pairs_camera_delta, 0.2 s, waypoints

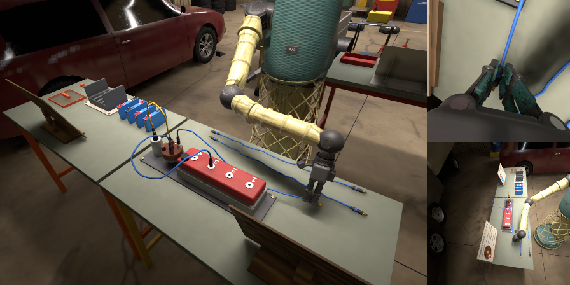R 370 209 915, -14 92 37, 47 -27 84, 14. Camera 815, -4 -78 -63

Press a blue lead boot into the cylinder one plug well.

position x=-6 y=-21 z=-16 rotation rx=+4.5 ry=-5.5 rz=+0.5 grip=-14
